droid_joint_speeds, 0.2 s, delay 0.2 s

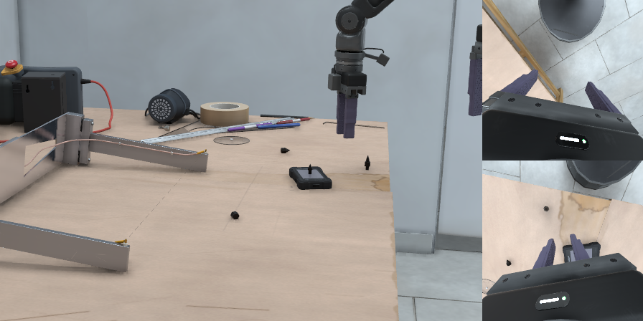R joints 66 1 8 116 -14 46 -29, 246 -552 107, 1 -1 -100, 37 93 0, 36. L joints -52 18 -19 101 -11 73 37, 417 11 262, 0 0 -100, 0 100 0, 110. Torso joints 497. Camera 1532 817 518, -56 -79 -25, -81 58 1

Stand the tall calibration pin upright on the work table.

[0.13, -0.03, -0.21, 0.24, 0.07, -0.30, -0.42, 0.68, 0.00, 0.00, 0.00, 0.00, 0.00, 0.00, 0.00, 0.00, 0.000]
